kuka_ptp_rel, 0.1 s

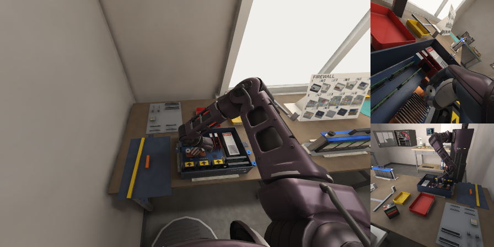R joints 94 20 -139 98 79 -79 171, 447 -185 61, 0 0 -100, 1 -100 0, 19, tips 13 24 104, 20 55 105, 5 54 105, -8 34 53, -18 33 49. Torso joints 744. Base. Head -12 48. Camera 129 -18 644, 65 -14 -74, -21 -98 0

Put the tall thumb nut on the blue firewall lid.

PTP_REL {A1 0.93, A2 0.89, A3 -2.02, A4 3.94, A5 -7.50, A6 1.83, A7 -3.26}
GRIP(3.7)
SET_index({index_x -0.3, index_y -1.4, index_z -0.6})
SET_little({little_x 0.5, little_y 0.0, little_z -1.3})
